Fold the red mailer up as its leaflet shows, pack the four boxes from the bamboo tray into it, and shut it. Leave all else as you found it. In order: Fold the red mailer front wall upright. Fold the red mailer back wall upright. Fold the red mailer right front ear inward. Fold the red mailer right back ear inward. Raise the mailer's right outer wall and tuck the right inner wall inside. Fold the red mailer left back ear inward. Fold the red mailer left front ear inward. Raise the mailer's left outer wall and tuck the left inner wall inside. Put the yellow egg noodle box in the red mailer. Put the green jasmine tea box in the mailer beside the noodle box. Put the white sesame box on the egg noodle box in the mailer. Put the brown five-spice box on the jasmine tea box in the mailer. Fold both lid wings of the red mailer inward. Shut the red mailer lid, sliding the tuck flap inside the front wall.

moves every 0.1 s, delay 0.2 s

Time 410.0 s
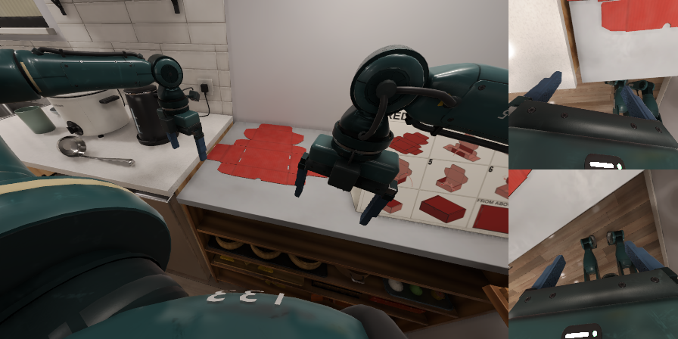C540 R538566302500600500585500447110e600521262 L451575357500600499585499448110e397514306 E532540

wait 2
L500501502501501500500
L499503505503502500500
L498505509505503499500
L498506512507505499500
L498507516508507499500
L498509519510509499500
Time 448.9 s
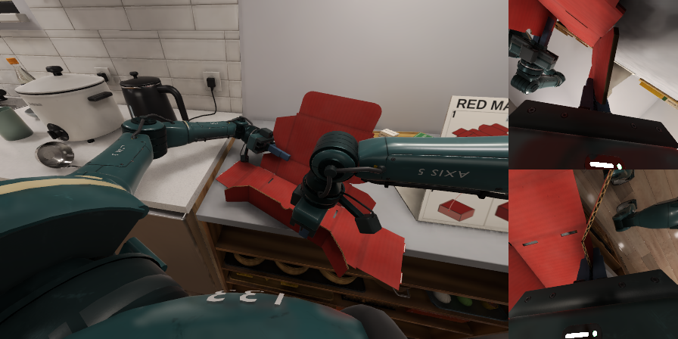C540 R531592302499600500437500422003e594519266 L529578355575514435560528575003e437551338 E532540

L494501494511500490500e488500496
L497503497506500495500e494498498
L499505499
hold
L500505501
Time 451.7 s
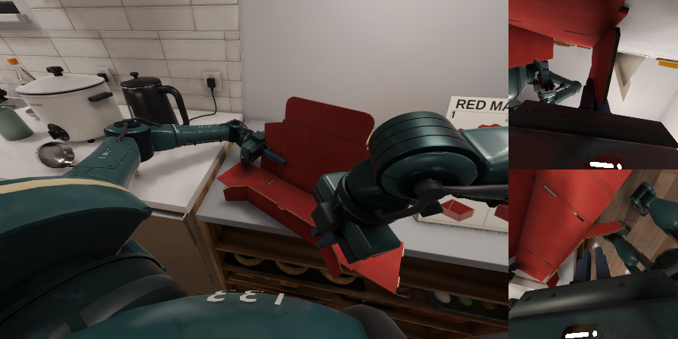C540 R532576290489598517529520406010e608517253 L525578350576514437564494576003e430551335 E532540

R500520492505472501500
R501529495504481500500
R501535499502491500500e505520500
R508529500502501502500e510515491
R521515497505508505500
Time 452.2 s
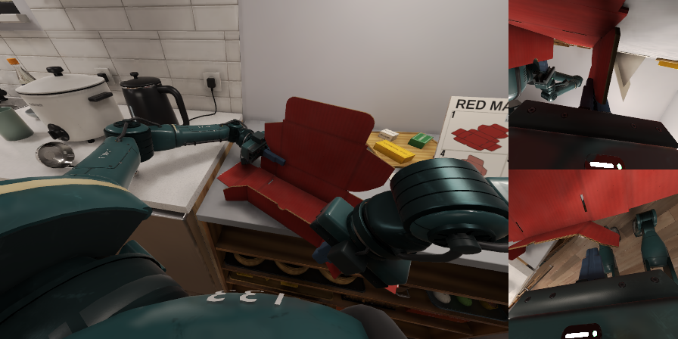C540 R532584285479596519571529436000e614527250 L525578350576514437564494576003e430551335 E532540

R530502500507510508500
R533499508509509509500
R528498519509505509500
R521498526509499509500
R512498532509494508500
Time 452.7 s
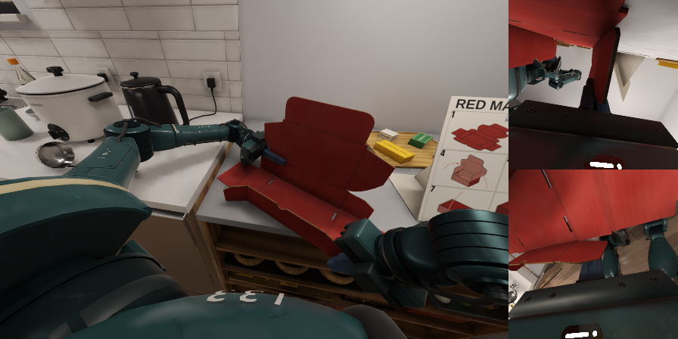C540 R543591286472591531562542433000e625535234 L525578350576514437564494576003e429551335 E532540

R504499535506493506500
R493499534503493503500
R482499530502493501500e489500531
R476500522501494500500e486498531
R476500514e488498526
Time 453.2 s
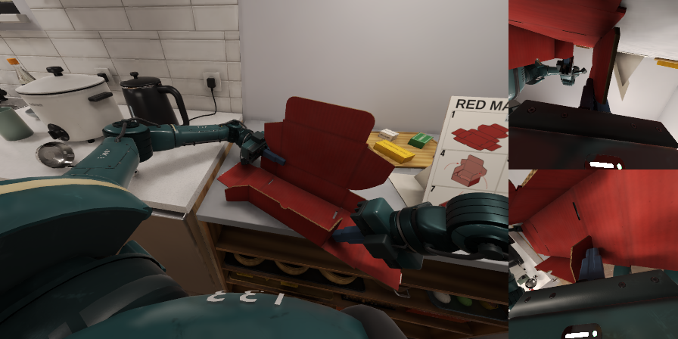C540 R548591301458582538560557444000e626541230 L525578350577514438563494577003e429551335 E532540

R479501507e491500519
R484501502e493500513
R489501500e496500508
Re498499503
R507500498
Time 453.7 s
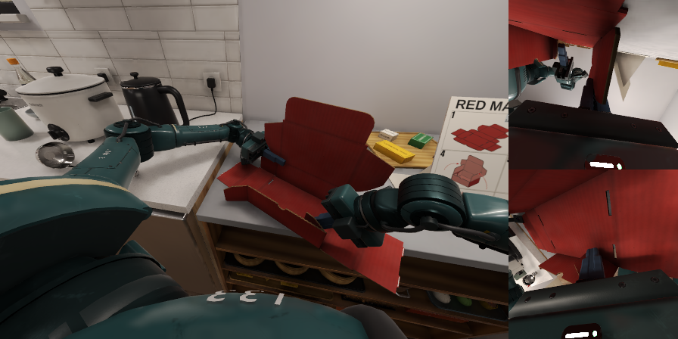C540 R537591308456582537563557448000e620540243 L525578350576514437564494576003e430551335 E532540

R524499495500500501500
R540496489501501502500
R548492483503501504500
R552491484506502507500
R555493492508505508500
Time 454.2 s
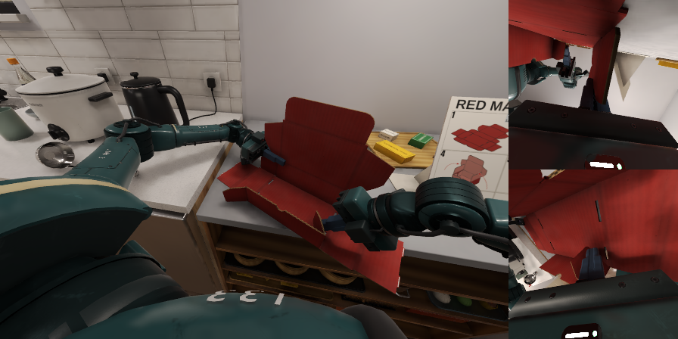C540 R545590305455581538562558448000e625540235 L525578350576514437564494576003e430551335 E532540

R556497504508507509500
R553499517508508509500
R543501530508507508500e500508492
R526502541507505507500
R502503543506500506500
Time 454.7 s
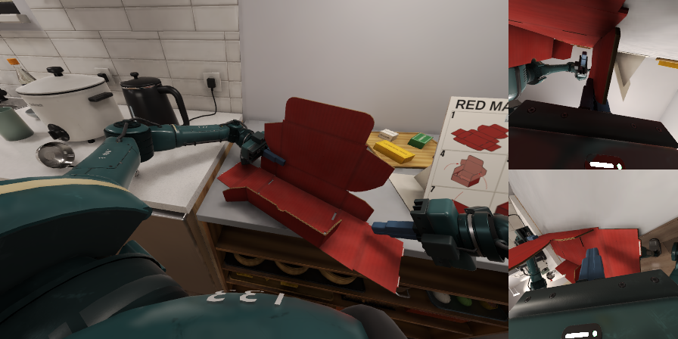C540 R573587304449568552548573451000e631546207 L525578350576514437564494576003e430551335 E532540

R477505533505495505500
R469505515504498503500
R477503495503508502500
R486502482502516501500
R487500481501516501500
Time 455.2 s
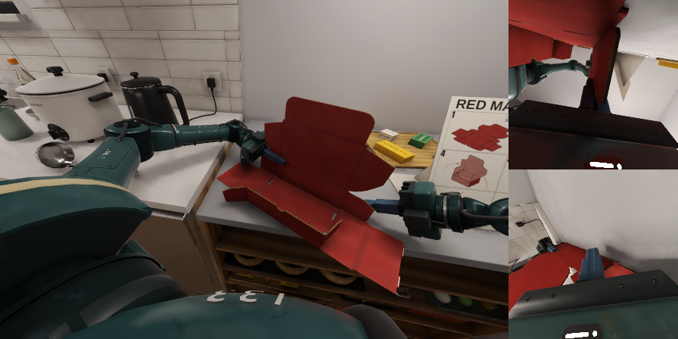C540 R573589320443557559540582459000e629552218 L525578350576514437564494576003e430551335 E532540

R483500487500514501500
R482500490500514501500
R480500494499513500500
R475500499496511498500
R471500506493507497500
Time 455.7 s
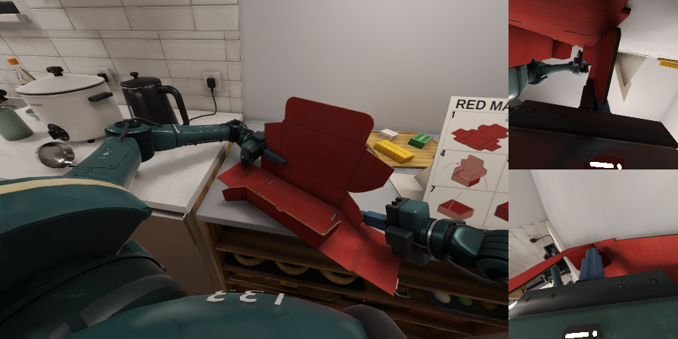C540 R564589313459555573527584452000e630550213 L525578350575514436565494576003e430551336 E532540

R472500512491501496500
R478501517490499496500
R485502520490501496500
R490502520491503496500
R495501517494503497500
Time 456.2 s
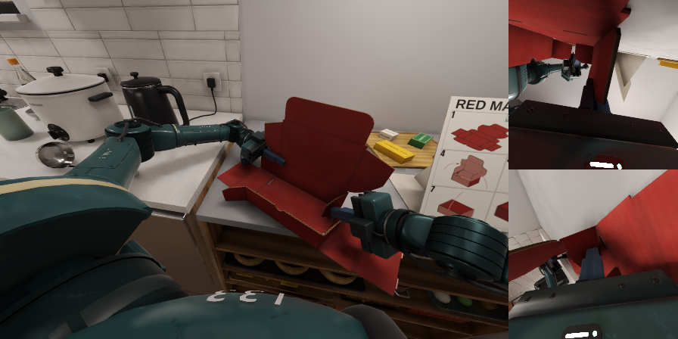C540 R551589316470565569526576440000e625553230 L525578350576514436565494576003e430551336 E532540

R498500511496502499500
R500500505
R503500495502498501500
R509499480507494502500
R518499468504487501500
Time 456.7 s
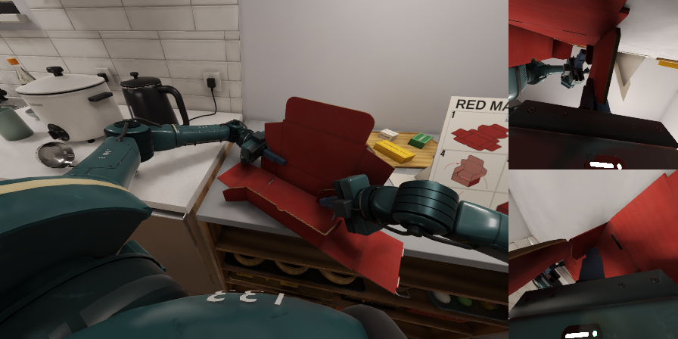C540 R549589323475573563526568431000e620550241 L525578350576514437564494576003e430551335 E532540

R526499462496480497500
R532497461493481495500
R536497459494489497500
R538499458497498499500
R539500458499505500500
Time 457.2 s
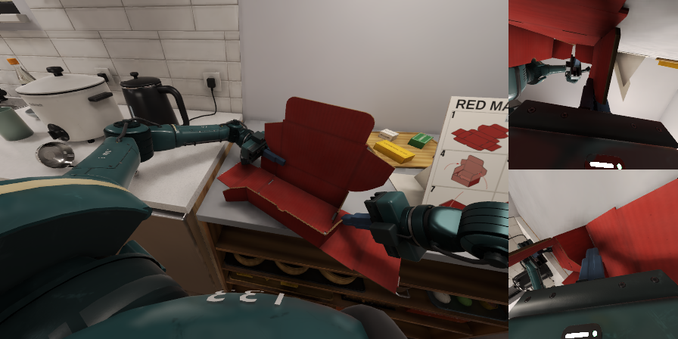C540 R559588307462574556543567440000e629546220 L525578350576514437564494576003e430551335 E532540

R537501460500508501500
R532501466501507501500
R522501477501505501500
R510501490
R503500498
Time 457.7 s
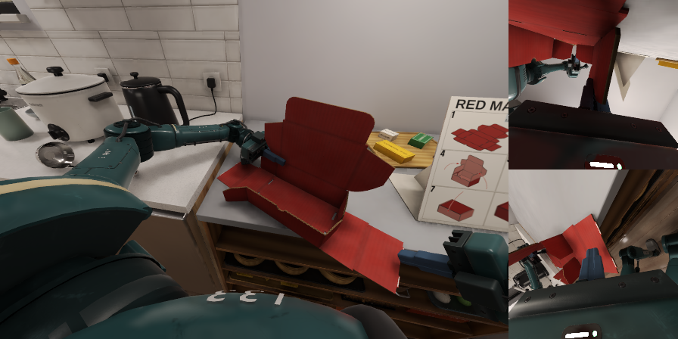C540 R578588286465574557539567437000e629544187 L525578350576514437564494576003e429551335 E532540

hold
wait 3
R500500501
hold
hold
R503508498
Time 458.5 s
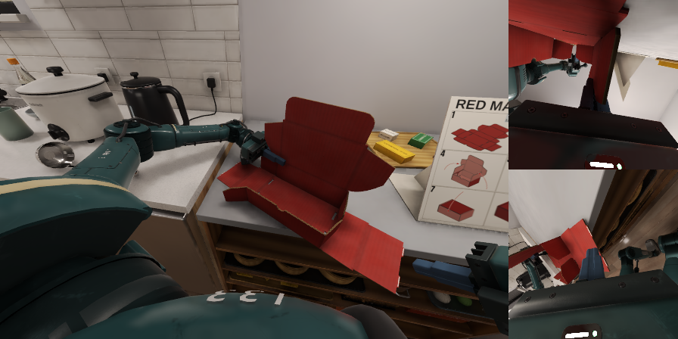C540 R581588283466574558537567436000e628543183 L525578350576514437564494576003e429551335 E532540

R506517496501500501500
R505528496503499502500
R501533500504499502500
R495530504503499502500
R490522509502499502500e504506514 L500505501
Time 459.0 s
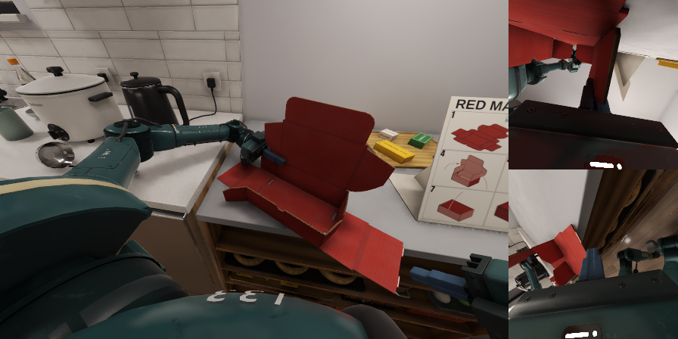C540 R582596282464572560537570438000e627544180 L525578350576514437564494576003e429551335 E532540

R485510513502499501500
R482499516502498501500
R484486513501498501500
R490474509500498500500
R493466506501498500500
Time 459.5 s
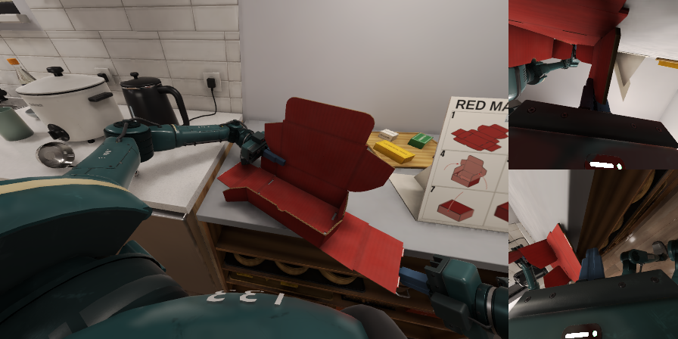C540 R575603287461568562536573442000e629548187 L525578350576514437564494576003e429551335 E532540

R493466506501497501500
R492470506501496501500
R491472508500495500500
R488470512496492496500e505486528
R483468515491488493514
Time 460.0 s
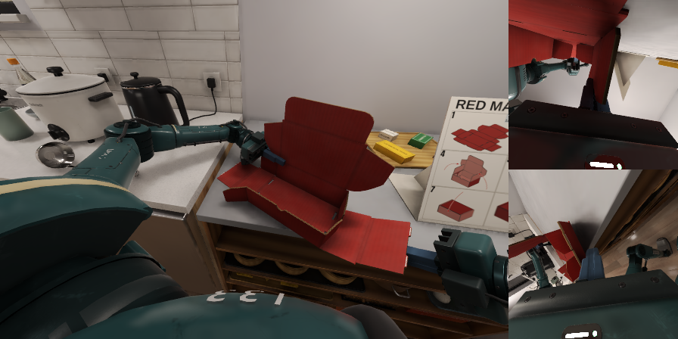C540 R571586291457567560539574445000e630545191 L525578350577513437564494577003e430552335 E532540

R478470518489487490500
R475476520488488489528
R473484522488490487500
R472490524487492486524
R474499523487496485500
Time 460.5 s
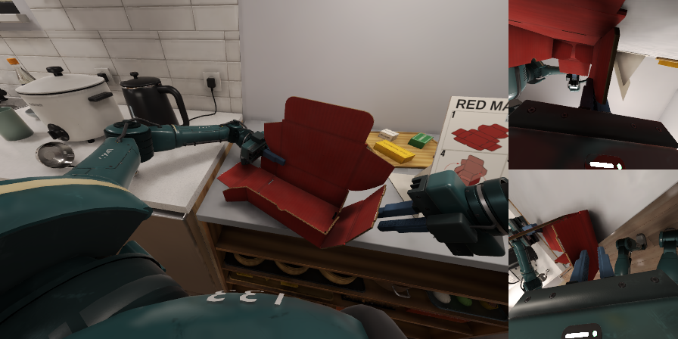C540 R561572299458582539560557444023e630536216 L525578350577513437564494577003e429552335 E532540

R476505521487499484520e466475558
R484510514486500483500e464477549
R491511509486500483518e465481540
R496513504486500484500
R498513502488500486497
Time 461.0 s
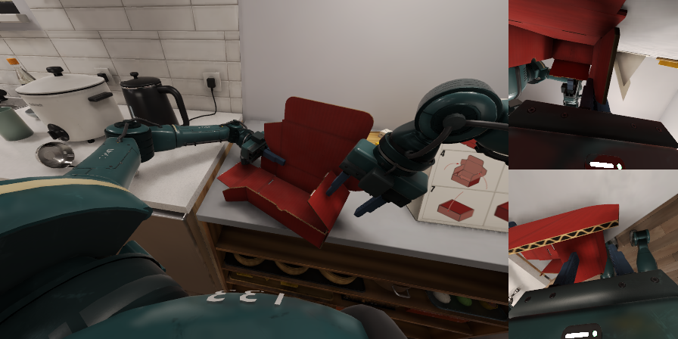C540 R550572309484598514575521437060e614523248 L525578350576513437564494576003e430552335 E532540

R498515502493500491500
R496516503497500497488
R496516504
R496514503500499500490
R498514502
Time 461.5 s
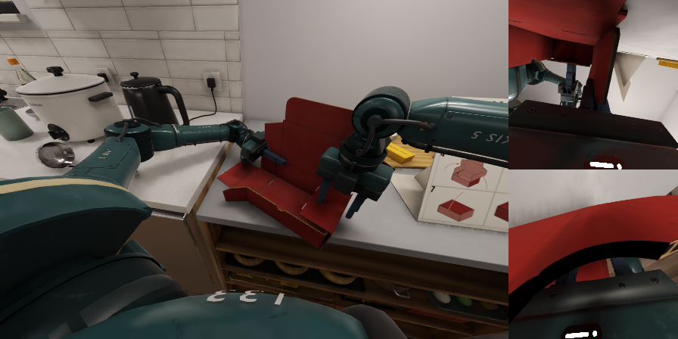C540 R548579311500600500576500436051e602520260 L525578350576514437564494576003e430551335 E532540

R500515500499500499494
R502514499495500494500
R503514499491500489492
R506514497489500487500
R506514496490500488490
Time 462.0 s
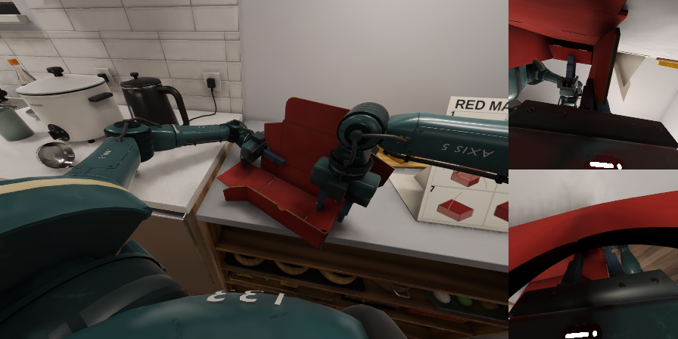C540 R548585311506600495577492436036e600522263 L525578350576514437564494576003e430551336 E532540

R506511496493500493490
R505509496497500497490
R505509496498500498490
R504509497498500499490
R503509497502500503490
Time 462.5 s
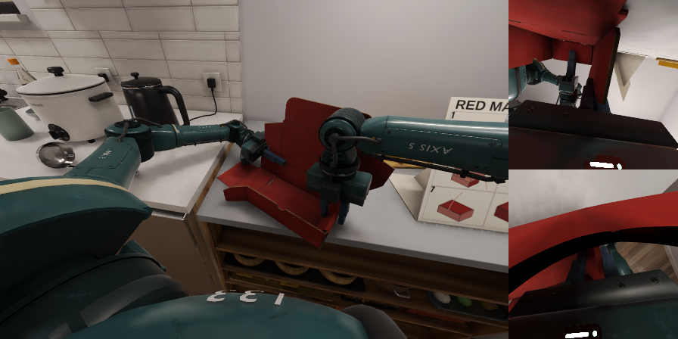C540 R550587309517598487575478437027e594522267 L525578350576514437564494576003e430551336 E532540

R503508498506500508490
R501508499507500510490
R501507499507500510491
R501507499504500506492
R501507499501500502494
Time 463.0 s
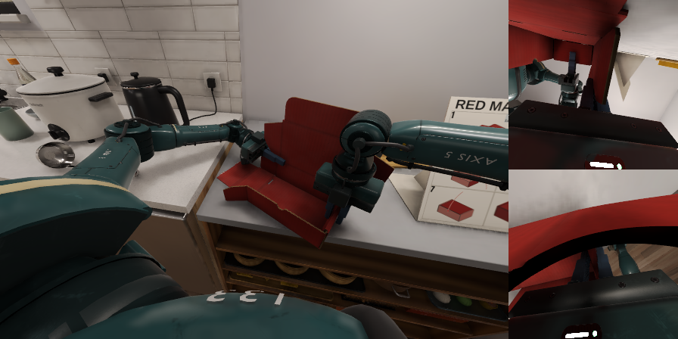C540 R550587309504600498577496436014e602523262 L525578350576514437564494576003e430551336 E532540

R500506500499500500495
hold
hold
R504504502499498500500 L503503502499498500500
R510503506499496501500 L505501503499496500500
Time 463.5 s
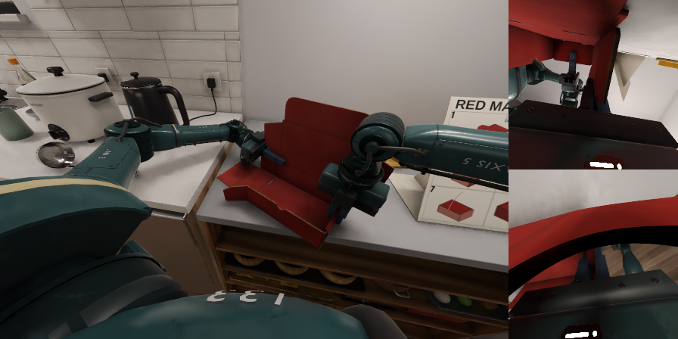C540 R550587309500600501577500436009e605525259 L525578350576514437564494576003e430551336 E532540

R520502511499493501500 L510500505499492500500
R526502515499491501500e506503495 L514500505500490500500
R531502518500489501500e506503495 L516500506500488500500
R533502520500488501500 L517500506500487500500
R532502520500488501500 L517500505500488500500
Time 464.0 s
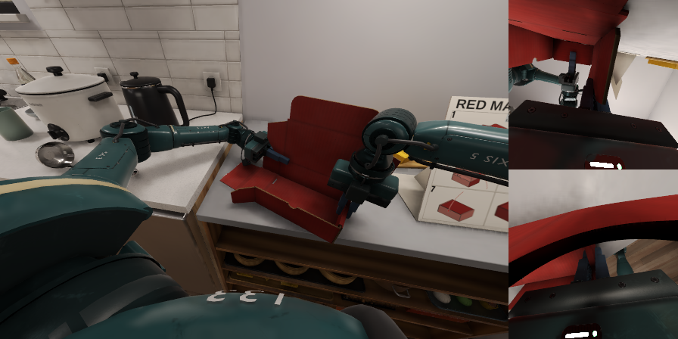C540 R559587313501600500584500445009e607525258 L529578352583514446555494583003e428551335 E532540

R528502518500489501500 L516501504500489500500
R521504514500492500500 L512503503499491500500
R513506509500495500500 L509504502499494500500
R507506505 L505504501500497500500
hold
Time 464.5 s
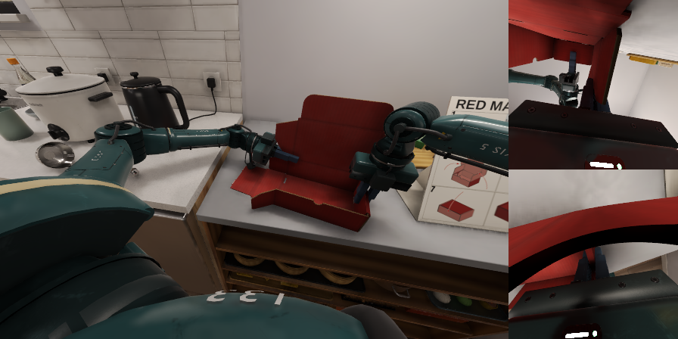C540 R573587322501600500592500462009e609527257 L536578354592514462539495592003e426552334 E532540

L503505500
hold
R502506502501500500509
R502507505507500495500
R503506507515499489500
R504505508520499485509
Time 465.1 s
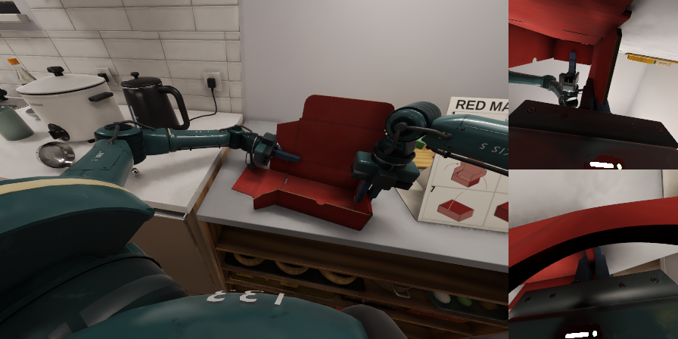C540 R574587322501600500593500463010e609528257 L537578355592514463538495592003e426552334 E532540

R504504509522499483500
R504504509523498483509
R504504509522497483500
R504506508519497486509
R503509506514498489500
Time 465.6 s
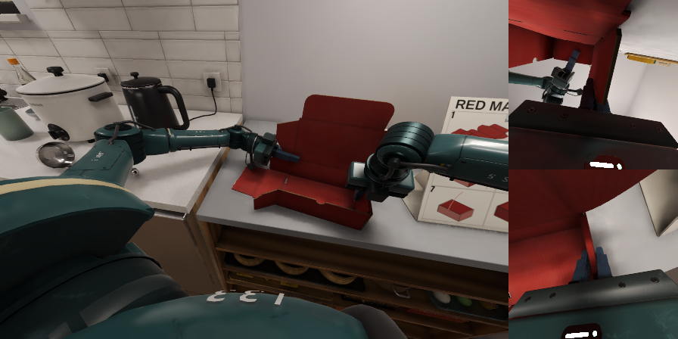C540 R575588326524591533592489463014e611524253 L536578355592514464537494593003e425552334 E532540

R502515504507499494509
R501519502
R500519501500500499509
R499518500
R499516501
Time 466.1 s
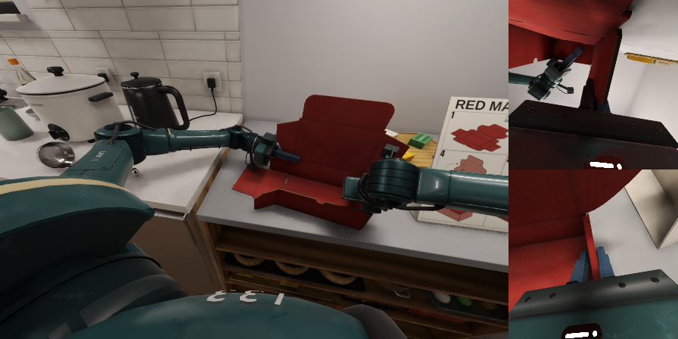C540 R577590328535577553592483464018e611525253 L537578355592514464537494593003e425552334 E532540

R499515501
hold
hold
hold
hold
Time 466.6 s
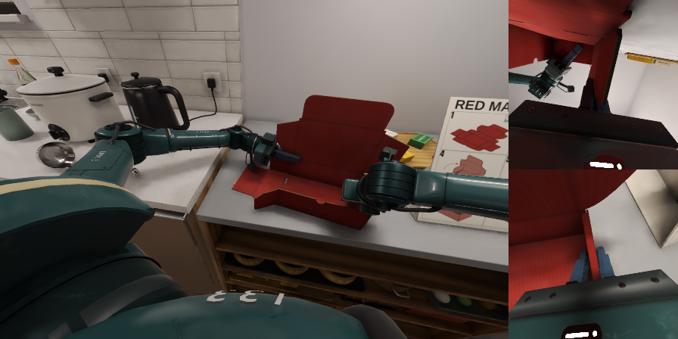C540 R577592328535578552592483464018e611525254 L537578355592514464537494593003e426552334 E532540

R499516501
R499517501
hold
R499517502
hold
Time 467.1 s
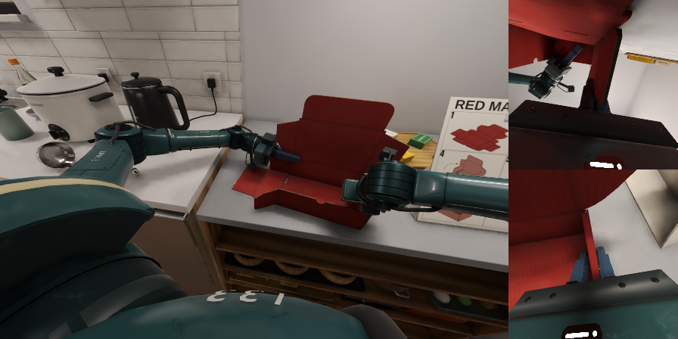C540 R577592328534579551592483464018e611525254 L537578355592514464537494593003e426552334 E532540

hold
R499517502501500498490 L502505500499500501519
hold
hold
R500517502501500496492
R500517502501500496492
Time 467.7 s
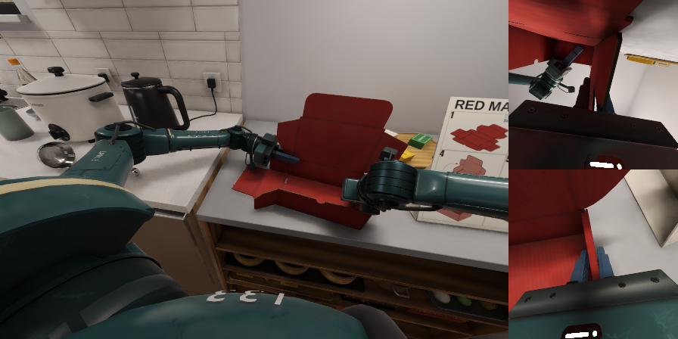C540 R577592328533579551592485463017e611526254 L537579355592514464537495593017e425552334 E532540

R500517502501500495492
R499515502501500498500 L493499505
R498513502502500502500 L475494512
R498510502503500505500 L459490520503501499497
R498507503504500507494 L453490524510504498500e483490493
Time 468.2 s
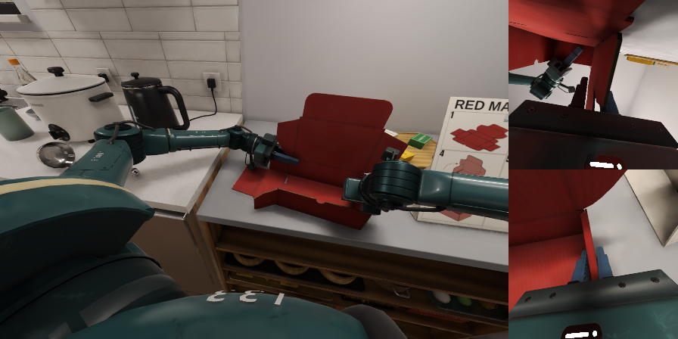C540 R576592328531580552592488463014e612526252 L536579355592515464537495593022e425552334 E532540

R499506502503500505494e504502495 L463496523520507498496e494491498
R500506502502500501495 L479504521530510497500e506494504
R500506502501500499495 L491511518536512497495e513499507
R500506502501500499495 L497514516538513497500e515499508
L499514515539513497500
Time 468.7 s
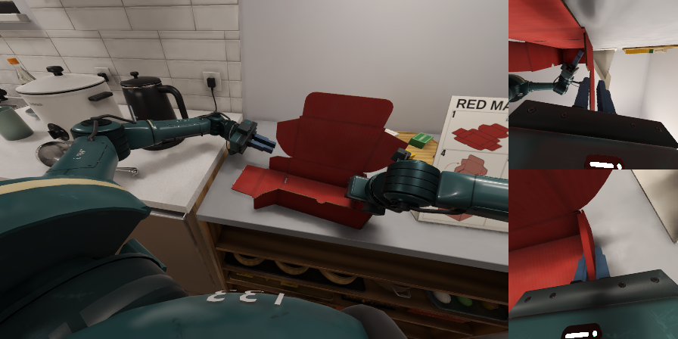C540 R576592328522581555593500463009e615526249 L517575365589522461545469584015e419548331 E532540

L500514515539513496500
L503514512539513496491
L509516505539513497500
L518516495536512497500
L527517482532510497500
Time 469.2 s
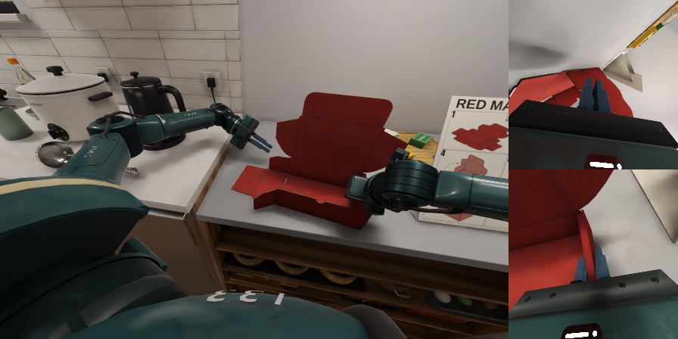C540 R575592328522581554593499463009e615526249 L516582373582544463555423531001e425548334 E532540

L521513475523502498500
L502506475511489499500
L489502475502479499500
L491501472499476499500
L501501469499480500500e478484486
